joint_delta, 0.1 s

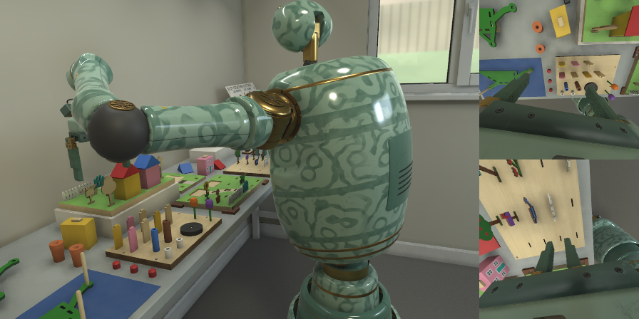R joints 108 60 -103 108 121 -98 -28, 490 -307 73, 0 1 -100, -97 -26 0, 22. L joints 131 84 -100 113 150 -134 79, 404 439 207, 0 0 -100, 0 -100 0, 110. Torso joints 243. Base. Camera -338 862 420, 61 -75 -25, -79 -62 -5

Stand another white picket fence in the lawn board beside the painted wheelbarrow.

R486531511454497494428500 B500500500
